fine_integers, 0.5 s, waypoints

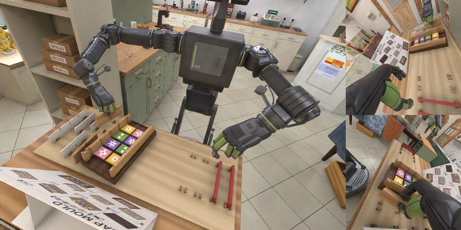R 412 -385 114, 0 0 -100, 32 95 0, 8, tips 15 36 124, 23 58 125, 6 58 125, -10 40 59, -21 40 53. L 557 154 251, 0 0 -100, -47 88 0, 60, tips 15 -9 125, 24 -84 125, 6 -84 126, -10 -40 66, -21 -39 59. Base. Camera 926 52 647, -75 -18 -64, -31 95 10
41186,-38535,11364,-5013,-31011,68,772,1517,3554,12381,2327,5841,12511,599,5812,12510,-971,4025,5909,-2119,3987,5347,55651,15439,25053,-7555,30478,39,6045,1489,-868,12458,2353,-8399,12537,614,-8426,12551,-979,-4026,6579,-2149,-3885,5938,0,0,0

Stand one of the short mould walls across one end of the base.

40671,-33524,17596,-14727,-27750,131,0,1517,4554,12081,2244,5303,12339,570,5305,12304,-964,4172,5618,-2120,4090,5178,55613,15452,25070,-7558,30473,40,6082,1495,-836,12455,2350,-8416,12538,638,-8470,12536,-982,-4032,6566,-2130,-3882,5943,-3,0,2
